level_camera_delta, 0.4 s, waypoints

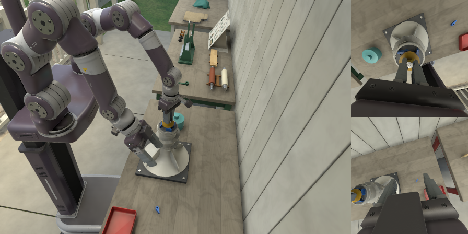R -23 626 494, 60 79 -13, -22 1 -98, 73. L 21 694 747, 0 100 0, -64 0 -77, 17. Base. Camera 988, 5 67 74, 100 -8 0

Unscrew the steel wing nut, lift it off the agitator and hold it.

R500500500 L500500500500500500534
